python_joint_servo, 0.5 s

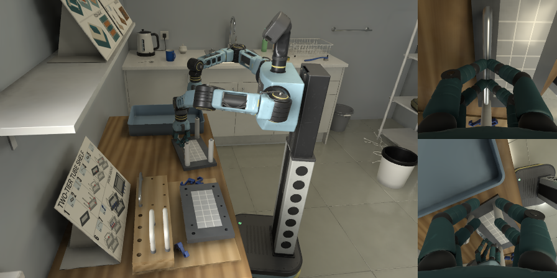R joints 105 61 -105 111 -84 85 59, 443 -253 200, 0 0 -100, -98 18 0, 22, tips 18 -19 131, 19 19 131, -19 19 131, -19 -19 131. L joints 96 1 -120 72 -74 63 -92, 485 -23 77, 1 0 -100, -92 -39 0, 0, tips 19 5 131, 19 -7 131, -19 -7 131, -19 4 131. Torso joints 722. Base. Camera 247 1302 859, 6 -87 -49, -100 -9 2
right.servo_j([1.828, 1.065, -1.839, 1.941, -1.472, 1.486, 1.034])
right.gripper.move(0.022)
right.move_thumb(0.018, -0.019, 0.131)
right.move_index(0.019, 0.019, 0.131)
right.move_middle(-0.019, 0.019, 0.131)
right.move_ring(-0.019, -0.019, 0.131)
left.servo_j([1.676, 0.022, -2.100, 1.255, -1.285, 1.108, -1.603])
left.gripper.move(0.000)
left.move_thumb(0.019, 0.005, 0.131)
left.move_index(0.019, -0.007, 0.131)
left.move_middle(-0.019, -0.007, 0.131)
left.move_ring(-0.019, 0.004, 0.131)
torso.move(0.722)
base.move(0.000, 0.000, 0.000)

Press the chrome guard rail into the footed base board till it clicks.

right.servo_j([1.833, 1.071, -1.837, 1.952, -1.472, 1.490, 1.039])
left.servo_j([1.726, 0.051, -2.074, 1.309, -1.272, 1.138, -1.590])
left.move_thumb(0.019, 0.000, 0.129)
left.move_index(0.019, 0.005, 0.126)
left.move_middle(-0.019, 0.004, 0.126)
left.move_ring(-0.019, -0.006, 0.126)
